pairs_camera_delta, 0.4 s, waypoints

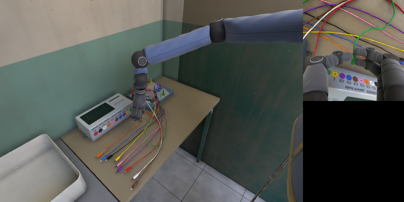R -72 100 1019, -6 83 56, -34 51 -79, 2, tips 0 -13 159, 15 10 159, -15 13 161. Base. Camera 778, -2 -80 -60

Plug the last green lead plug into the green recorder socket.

position x=-5 y=-21 z=+73 rotation rx=+4.4 ry=+17.4 rz=+11.6 grip=-2 thumb thumb_x=+0 thumb_y=+10 thumb_z=-6 index index_x=+0 index_y=-7 index_z=-4 middle middle_x=+0 middle_y=-11 middle_z=-6 | base forward=+0 left=+0 turn_left=+0.0
